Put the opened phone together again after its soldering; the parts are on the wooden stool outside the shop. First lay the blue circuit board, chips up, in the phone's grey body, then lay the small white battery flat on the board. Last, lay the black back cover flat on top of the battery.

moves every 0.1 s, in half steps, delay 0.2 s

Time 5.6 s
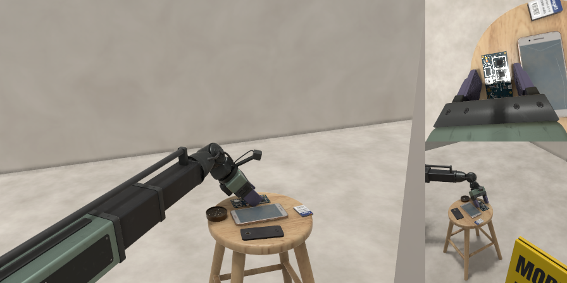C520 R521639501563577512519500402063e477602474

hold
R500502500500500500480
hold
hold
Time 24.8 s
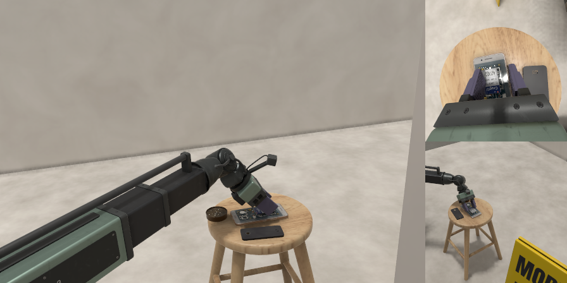C520 R529633475567574510515500401054e482597452

R483504436499512503500
R488506453498508505500
R495504476
hold
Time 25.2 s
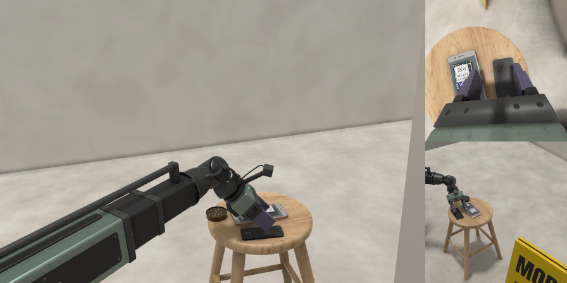C520 R525633460568574504506500400062e476597439

R500500500
hold
R500502500
R500508500e500508500
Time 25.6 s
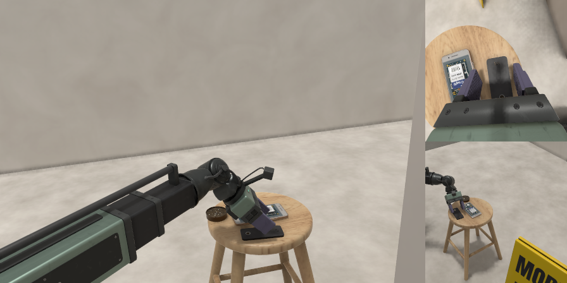C520 R524633458567574503505500400062e476597437

R500518500e500518500
R500520500e500520500
R500512500e500512500
hold
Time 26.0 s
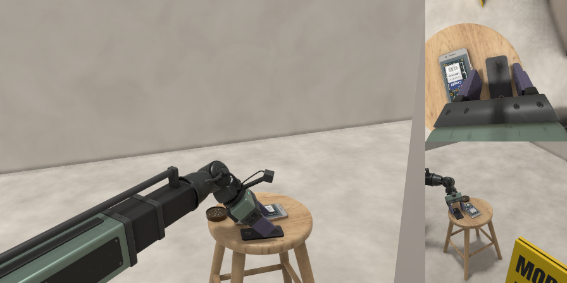C520 R524636458567574503505500400062e476599437

hold
R499504498501500504500
R497508499501498508500
R497508499499498507500
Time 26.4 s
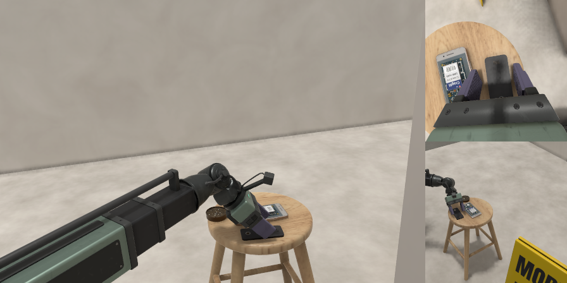C520 R524637458566575503505500400062e476601437

R499506498500500504477
hold
hold
hold
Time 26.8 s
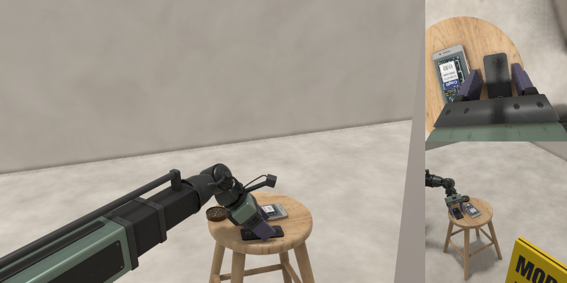C520 R524638457563578504506500400062e477601436

hold
hold
hold
hold
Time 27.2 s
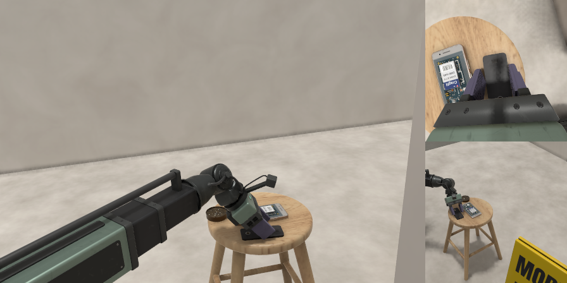C520 R524638457563578504506500400047e477601436

hold
R500496500
R500484500e501482502
R500468500e501468502
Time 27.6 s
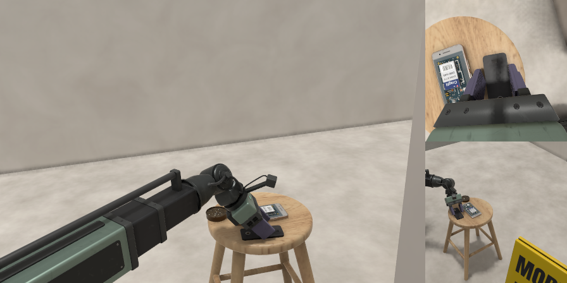C520 R524638457563578504506500400047e477601436

R500462500e503460501
R500468500e503466501
R500484500e501482502
Re501496502
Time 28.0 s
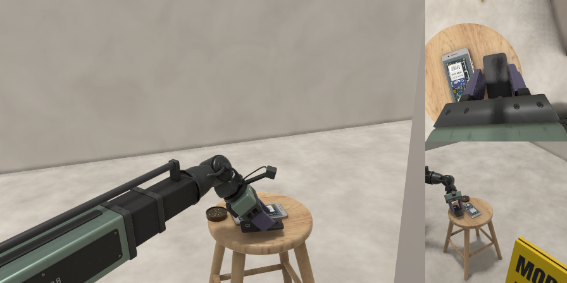C520 R524632457563578504506500400047e477595436

hold
hold
hold
R504500526500496500500
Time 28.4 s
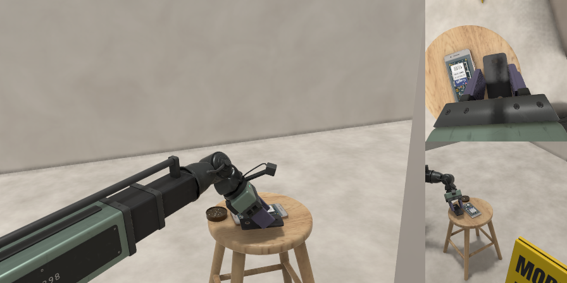C520 R524631457563578504506500400047e477593436

R510500556500492500500
R515500580498488501500
R515500591501486502500
R512500579501488502500
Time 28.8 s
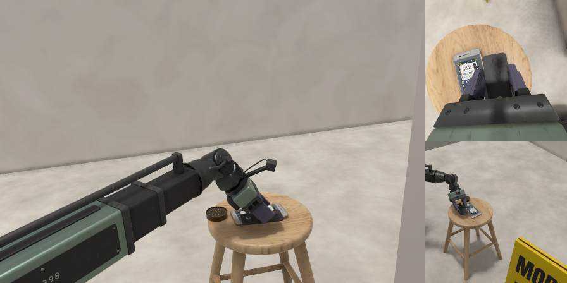C520 R525631466563578506510500400047e479593441

R510498556500490500500
R505498528
R501500508
hold
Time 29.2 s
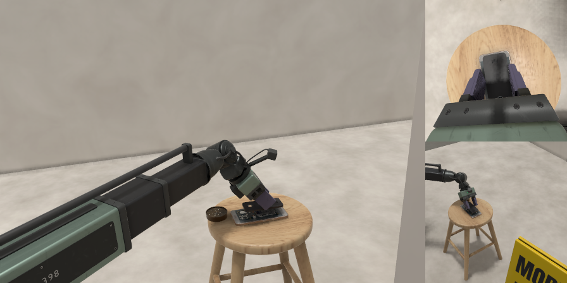C520 R528631481562578511518499402047e483593455

hold
R500504500
R500514500e499514498
R500522500e499522498
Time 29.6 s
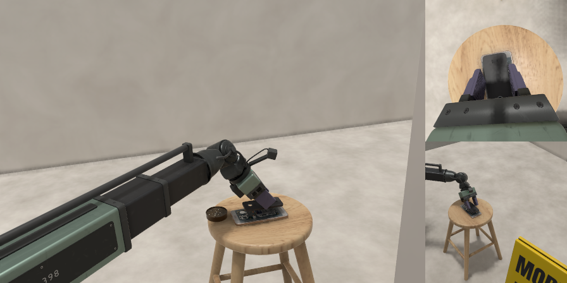C520 R528631481562578511518500402047e483593456

R500522500e499522498
hold
hold
hold
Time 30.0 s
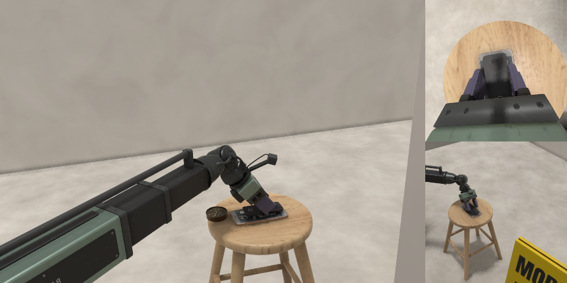C520 R528635481562578511518500402047e483597456

hold
R500500500500500500531
hold
hold
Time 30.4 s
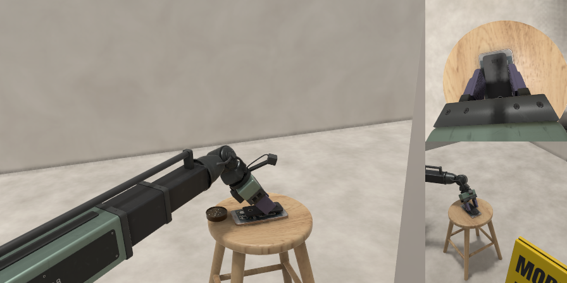C520 R528635481562578511518500402047e483597456

hold
hold
hold
hold
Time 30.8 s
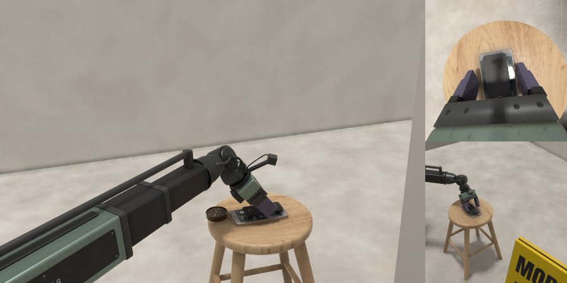C520 R528635481562578511518500402078e483597456

hold
R500498500
R500490500e499490498
R500476500e499476498
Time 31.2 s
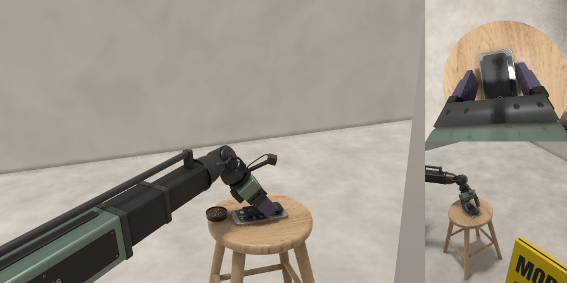C520 R528635481562578511518500402078e483597456

R500460500e497464499
R500448500e495456498
R500444500e495456498
R500444500e495456498
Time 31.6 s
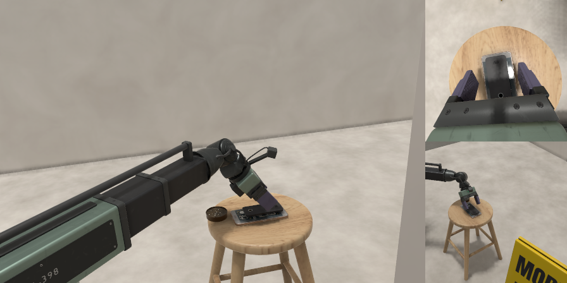C520 R528628481562578511518500402078e483592456

R500446500e497458499
R500450500e499458498
R500454500e502458499
R500466500e504462500
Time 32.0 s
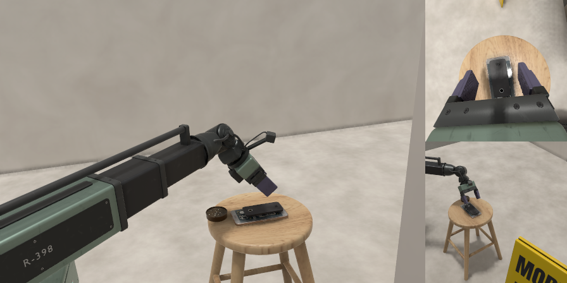C520 R528618481563577512518500402078e482582455

R500484500
hold
hold
hold
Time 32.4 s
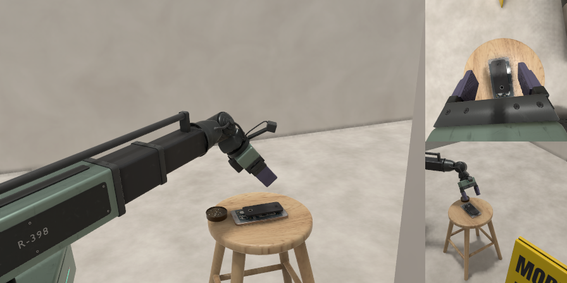C520 R528612481562578511518500402078e483574456

hold
hold
hold
hold
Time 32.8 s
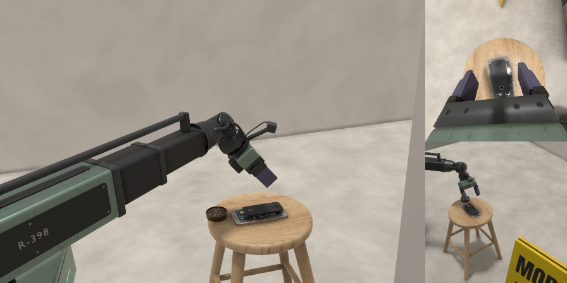C520 R528612481562578511518500402078e483574456

hold
hold
hold
hold
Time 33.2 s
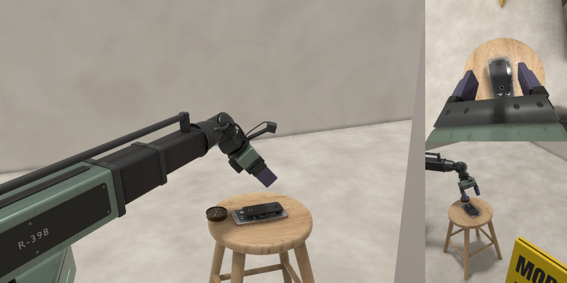C520 R528612481562578511518500402078e483574456

hold
hold
hold
hold
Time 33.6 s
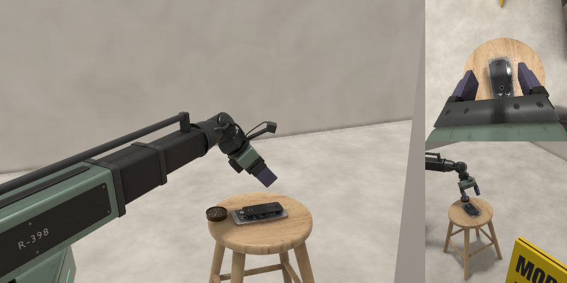C520 R528612481562578511518500402078e483574456

hold
hold
hold
hold
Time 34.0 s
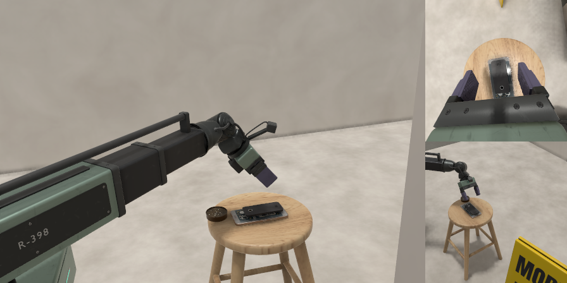C520 R528612481562578511518500402078e483574456

done
